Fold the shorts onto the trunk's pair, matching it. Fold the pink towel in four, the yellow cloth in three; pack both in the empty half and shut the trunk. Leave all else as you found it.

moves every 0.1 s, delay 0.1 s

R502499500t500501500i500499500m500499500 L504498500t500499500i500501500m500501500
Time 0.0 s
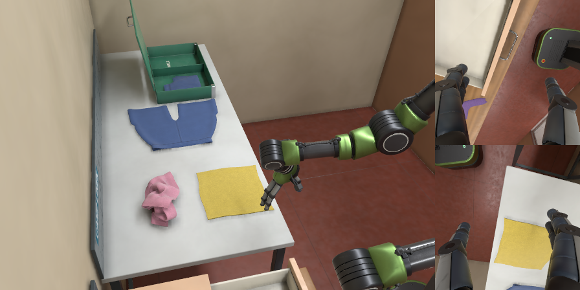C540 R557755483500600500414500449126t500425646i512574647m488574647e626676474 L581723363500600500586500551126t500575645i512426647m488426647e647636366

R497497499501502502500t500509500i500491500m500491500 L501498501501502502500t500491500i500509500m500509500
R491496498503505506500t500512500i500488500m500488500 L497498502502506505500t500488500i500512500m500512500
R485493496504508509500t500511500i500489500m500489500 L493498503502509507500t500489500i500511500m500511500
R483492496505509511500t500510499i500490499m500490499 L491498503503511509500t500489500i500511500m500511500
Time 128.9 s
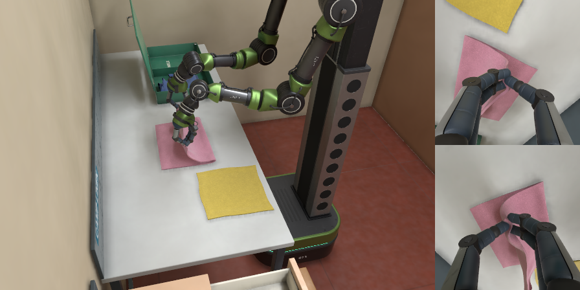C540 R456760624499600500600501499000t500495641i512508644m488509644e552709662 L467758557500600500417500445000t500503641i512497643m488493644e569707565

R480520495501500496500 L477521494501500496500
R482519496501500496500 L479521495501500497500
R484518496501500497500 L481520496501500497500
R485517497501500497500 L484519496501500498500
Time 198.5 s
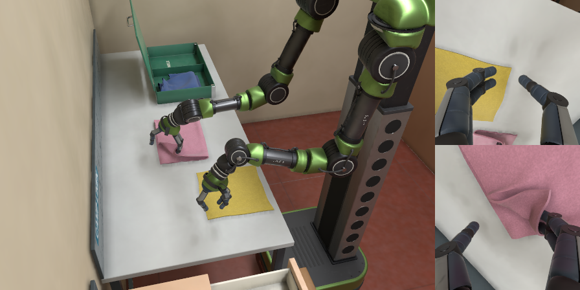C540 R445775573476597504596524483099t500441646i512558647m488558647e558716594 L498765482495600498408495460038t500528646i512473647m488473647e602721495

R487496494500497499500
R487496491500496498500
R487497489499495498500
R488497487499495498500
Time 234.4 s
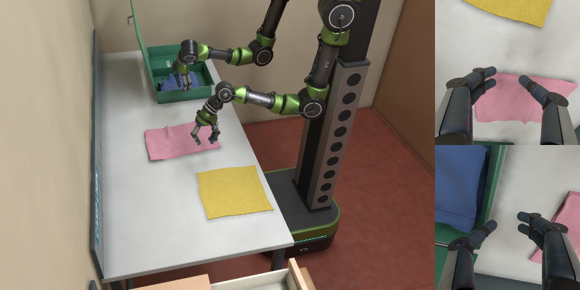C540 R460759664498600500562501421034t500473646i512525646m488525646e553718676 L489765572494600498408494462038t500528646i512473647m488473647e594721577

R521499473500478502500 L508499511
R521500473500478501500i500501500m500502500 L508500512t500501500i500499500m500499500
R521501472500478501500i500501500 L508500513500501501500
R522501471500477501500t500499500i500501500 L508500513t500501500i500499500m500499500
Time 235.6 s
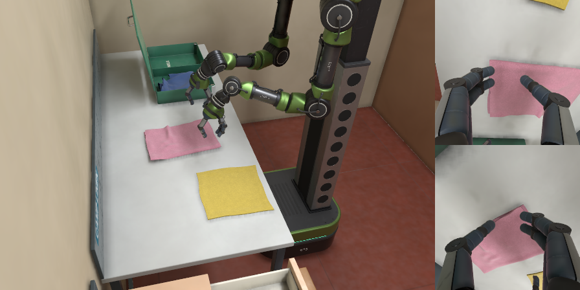C540 R480762634494600499599506488042t500470646i512529646m488529646e571721681 L496765583493600498407493465043t500531646i512470647m488471647e600722577

R511507485500483501500 L505506507500501500500
R508508489500486501500 L505507507
R507509491500489501500 L504508507
R505510492500492500500 L504508506500501500500
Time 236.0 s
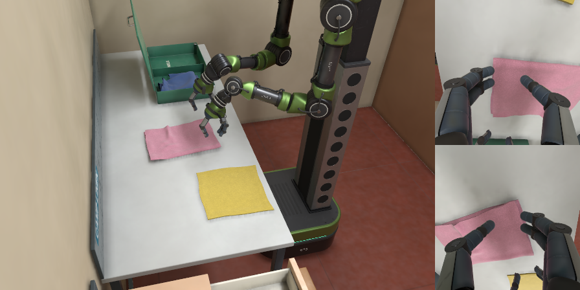C540 R484765629493600499599507509043t500469646i512530646m488529646e574722682 L497767586494600498406493466044t500531646i512470647m488470647e602722577

R505511493500494500500 L504508504
R503512495500494500500 L503507503
R503512496500495500500 L502506502
R502510498500495500500 L502505502
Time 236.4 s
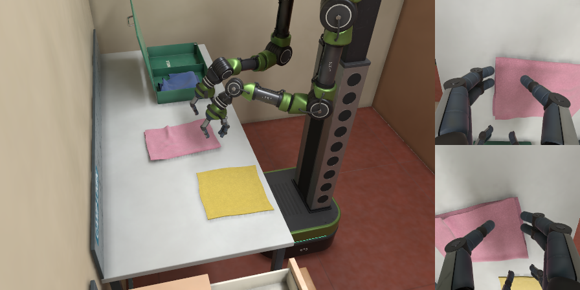C540 R485768626493600499598507517043t500469646i512530646m488529646e574722683 L498770587494600498406493467044t500531646i512470647m488470647e603722576

hold
hold
R501500500
hold
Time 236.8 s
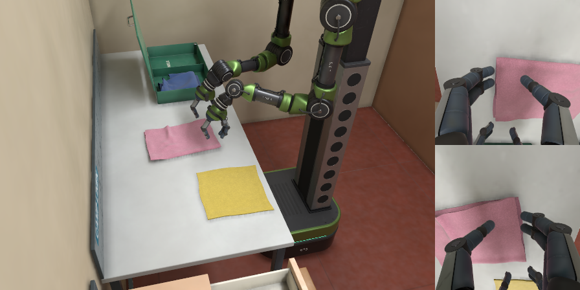C540 R486771625493600498597507522043t500469646i512530646m488529646e575722683 L499771588494600498406493467044t500531646i512470647m488470647e603722576

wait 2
R501502501t500499500m500501500 L501502501
R501505501i500501500 L501505501t500501500m500499500
R502509502500500501500 L501508501500500501500
R502511502t500499500m500501500 L502510501
R503513503500499501500 L502512502m500499500
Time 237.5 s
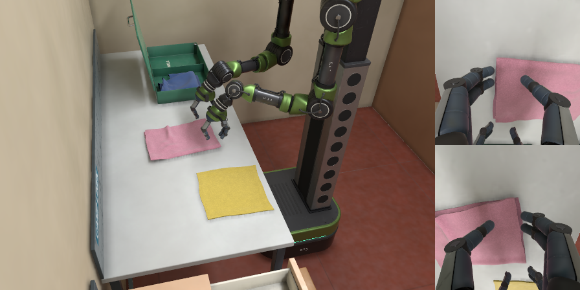C540 R486773626493600498597507522044t500469646i512530646m488530646e575722683 L499773588494600498406493467045t500531646i512470647m488470647e603722576

R503513503t500499500i500501500m500501500 L502513502500500501500t500501500i500499500
R503513503500499501500 L502514502
R502512503 L502513501
R502511503 L502511501499500501500
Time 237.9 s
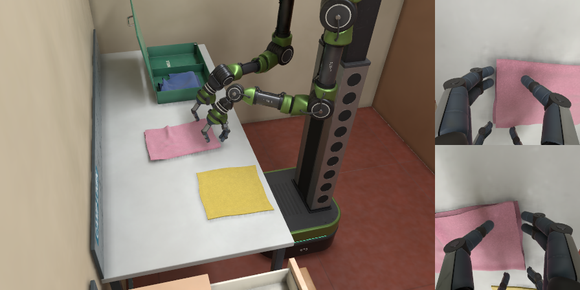C540 R486777626492600498597508523046t500468646i512531646m488531646e576722684 L499777589493600498406492467046t500532646i512469647m488469647e604722576

R501508502 L502509501
R501505501
hold
L501500500
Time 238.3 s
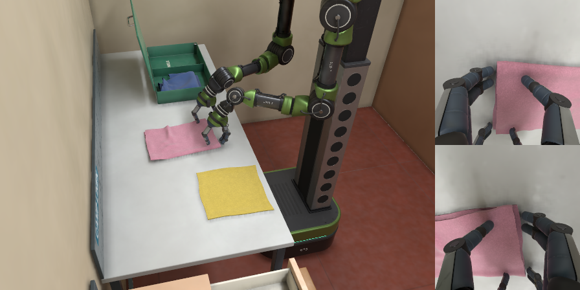C540 R487781627492600498597508523046t500468646i512531646m488531646e577722685 L499781589492600497406491467046t500532646i512469647m488469647e604722576

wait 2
R501501500 L501501500
R501504500 L500504500
R500506500 L500506500
R500505500 L500505500
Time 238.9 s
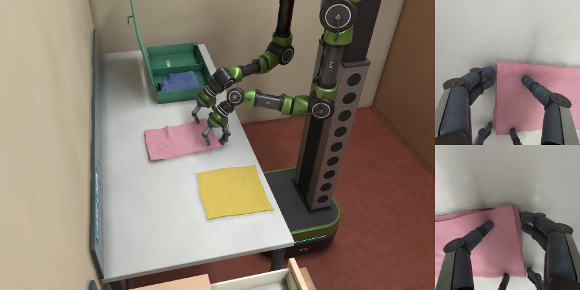C540 R487781627492600498597508523046t500468646i512531646m488531646e577722685 L499781589492600497406491467046t500532646i512469647m488469647e604722576

R500504500 L500504500
R501503500 L501503500
R501503500
hold
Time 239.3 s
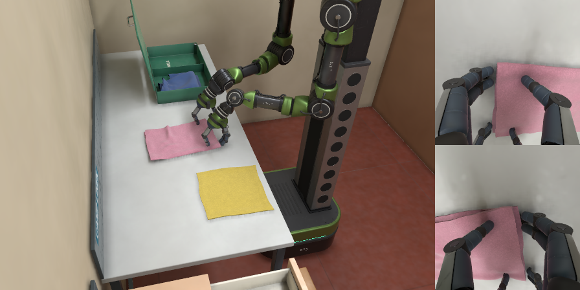C540 R487783627492600498597509523046t500468646i512531646m488531646e576721685 L499783589492600497406491467046t500532646i512469647m488469647e604721576

Lm500499500
Rt500499500 Li500499500
Rm500501501
Ri500501501
L501502500
Lm500499500
hold
Lm500498500
hold
R501502501m500502501
L501502500501500499500t500501500
L501503500501500498500m500499501
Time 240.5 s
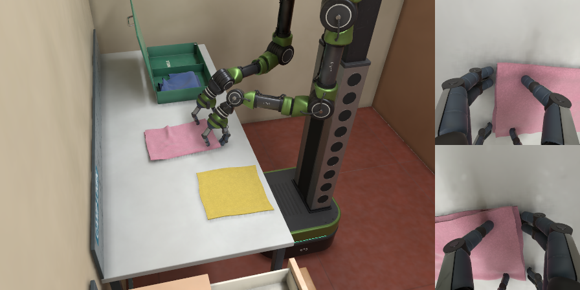C540 R486783627492600498597508523046t500468645i512531647m488531647e576722684 L499783589492600497406491467047t500532646i512469646m488468646e604722576

R501503500500500499500i500499500m500499500 Lt500500499
R500503500t500505499i500496499m500496499 L500502500t500496499i500503500m500503500
Rt500511497i500492498m500492498 Lt500490498i500507499m500507499
R499502500t500519495i500486497m500486497 L499502499t500481495i500514497m500514497
